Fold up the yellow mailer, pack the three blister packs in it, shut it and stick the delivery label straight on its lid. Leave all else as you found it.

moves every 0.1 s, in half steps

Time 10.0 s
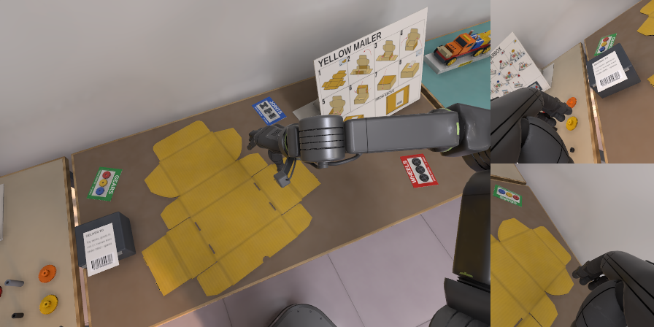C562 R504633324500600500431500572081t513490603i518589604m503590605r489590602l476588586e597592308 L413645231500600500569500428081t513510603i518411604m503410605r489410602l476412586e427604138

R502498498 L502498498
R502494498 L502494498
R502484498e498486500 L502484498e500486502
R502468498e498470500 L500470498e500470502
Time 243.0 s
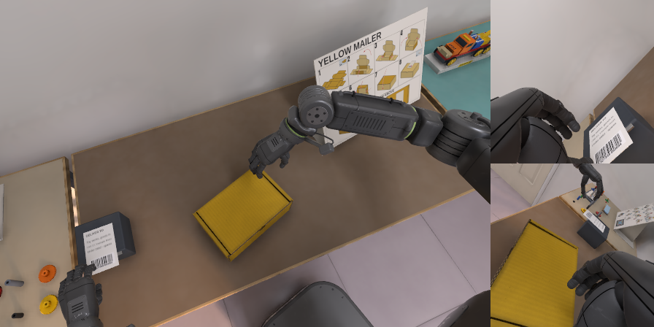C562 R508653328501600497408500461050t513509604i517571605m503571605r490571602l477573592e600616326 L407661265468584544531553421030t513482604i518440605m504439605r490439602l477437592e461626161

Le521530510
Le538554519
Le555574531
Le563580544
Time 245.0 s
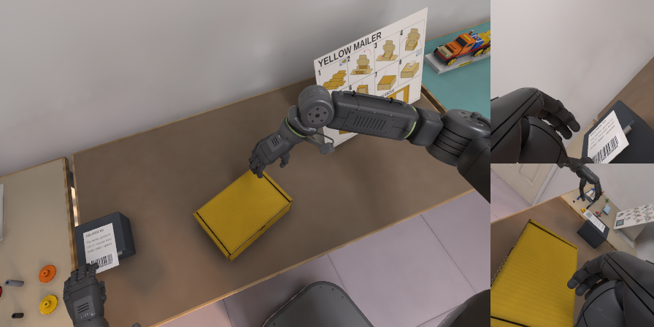C562 R508653328501600497408499461050t513509604i517571605m503571605r490571602l477573592e600616326 L408664267465578552528562427030t513482604i518440605m504439605r490439602l477437592e493656194

L492554517539498515500e492498479
L485552524527498509500e483494508
L483540526515498506500e479494524
L490522519e484494520
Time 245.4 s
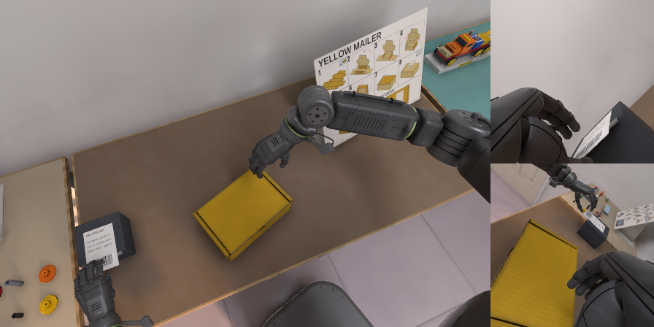C562 R508653328501600497408500461050t513509604i517571605m503571605r490571602l477573592e600616326 L405673271460565565524576439030t513482604i518440605m504440605r490439602l477437592e491656193

Le493498511
L500500500
Lt500496500i500503500m500504500r500505500l500504500
Lt500495500i500504500m500505500r500506500l500505500
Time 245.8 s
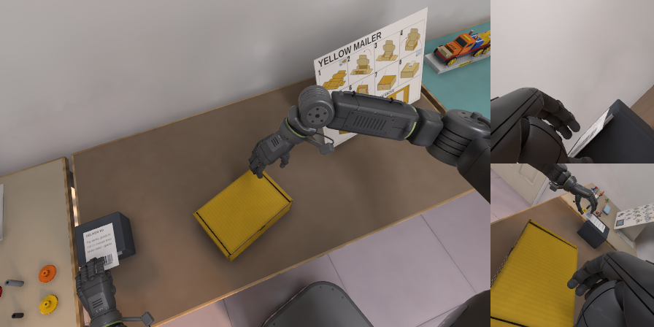C562 R508653328501600497408500461050t513509604i517571605m503571605r490571602l477573592e601616326 L404675272459564565524577440029t513482604i518440605m504440605r490440602l477438592e491655195

Lm500505500r500506500l500505500
Lt500496500i500504500m500505500r500506500l500505500
Lt499496500i500504500m500505500r500506500l500505500
Li500504500m500505500r500506500l500505500
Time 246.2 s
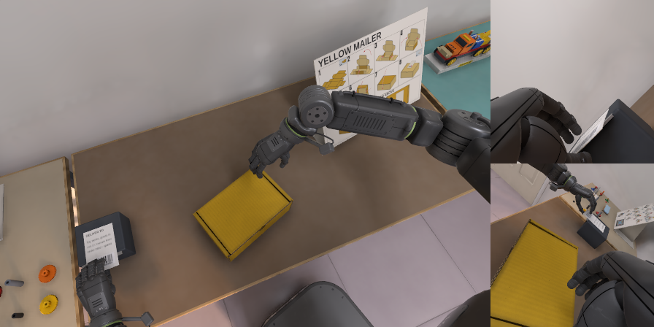C562 R508653328501600497408500461050t513509604i517571605m503571605r490571602l477573592e600616326 L404675272459564565524576440018t513476604i518445605m504447605r490448603l477445592e490655195

Lt500496500i500504500m500505500r500506500l500505500
Lt500496500i500504500m500505500r500506500l500505500
Lt500496500i500504500m500505500r500506500l500505500
Lt500496500i500504500m500505500r500505499l500505500
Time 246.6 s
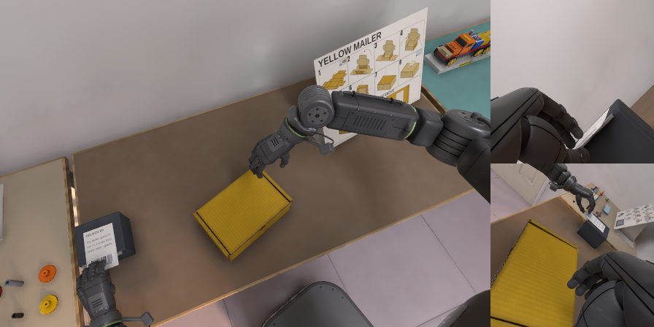C562 R508653328501600497408500461050t513509604i517571605m503571605r490571602l477573592e600616326 L404675272459564565524576440008t513472604i518450605m504453605r490455603l477451592e491655195

Lt500495500i500504500m500505500l500505500
Lt500495500i500505500m500504500l500504500
Lt500495500i500505500m500501499
Lt500499499i500505500
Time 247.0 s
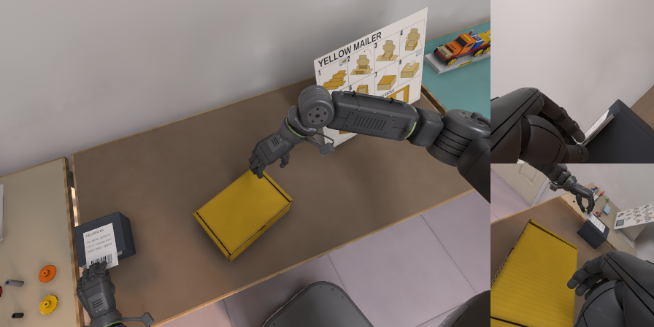C562 R508653328501600497408499461050t513509604i517571605m503571605r490571602l477573592e600616326 L405674272459564565524577440003t512470605i518454606m504455606r490458602l477456592e491655194

Lt501493498i500502499m500504498r500503500l500504500
Lt501488495i500504497m500505498
Lt502482493i499506496m500505498
hold
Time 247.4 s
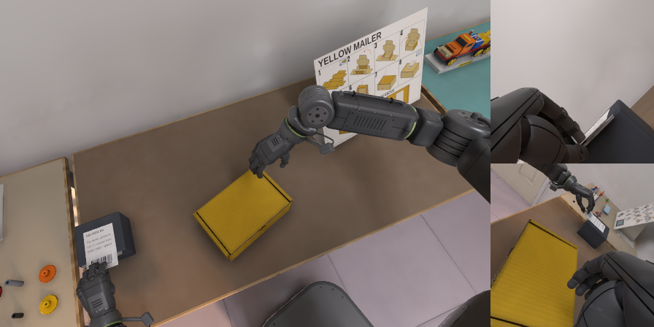C562 R508653328501600497408499461050t513509604i517571605m503571605r490571602l477573592e600616326 L404674272459564565523577440000t512468604i518456605m503456605r489459602l477459592e491655195

Lt502484494m500506497r501502499
Lt502486495i500505498r501503499
hold
Lm501507497
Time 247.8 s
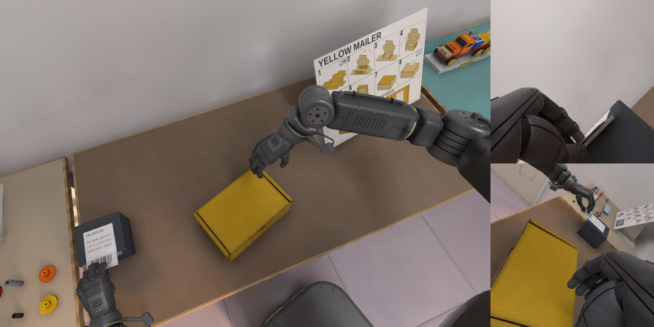C562 R508653328501600497408499461050t513509604i517571605m503571605r490571602l477573592e600616326 L405674272459563566523577440000t513467604i517456604m503456605r490460602l477460592e491655195

hold
hold
Le493498491
L502500500e481494472
L502500500500500500500e469488454
